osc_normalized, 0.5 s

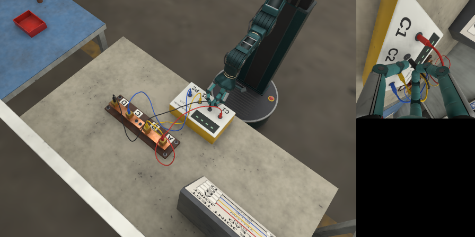R 673 33 135, 66 -3 -75, 75 -1 66, 12, tips 0 -25 152, 8 5 149, -8 4 149. Base. Camera 1303 286 1228, -38 -26 -89, -63 78 4

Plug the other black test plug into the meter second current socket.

[-0.004, 0.001, -0.011, 0.000, 0.000, 0.000, 1.00, 0.000, 0.000, 0.000, 0.000, 0.000, 0.000, 0.000, 0.000, 0.000, 0.000, 0.000, 0.000]
